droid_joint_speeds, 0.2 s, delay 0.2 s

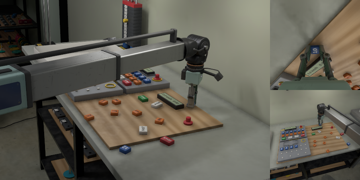R joints -14 90 271 273 0 -90 61, 1025 241 30, 0 1 -100, -74 -67 0, 26. Torso joints 617. Base. Camera 169 -889 618, 44 82 -36, 89 -46 3

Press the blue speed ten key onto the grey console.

[-0.01, 0.13, -0.003, -0.003, 0.00, -0.12, 0.04, 1.00, 0.000, 0.000, 0.000, 0.00]
